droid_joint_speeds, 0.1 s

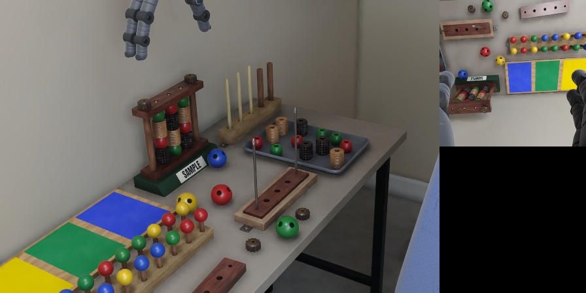R joints 148 1 -117 88 -68 58 83, 661 155 466, 0 0 -100, -2 100 0, 152, tips 0 -92 177, 15 90 178, -15 90 178. Torso joints 519. Base. Camera -247 945 840, 63 -62 -46, -73 -68 -7

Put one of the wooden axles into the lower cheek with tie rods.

[-0.08, 0.36, -0.02, 0.54, 0.23, -0.33, 0.14, 0.00, 0.000, 0.000, 0.000, 0.000, 0.000, 0.000, 0.000, 0.000, 0.000, 0.003, 0.000, 0.000, 0.00]
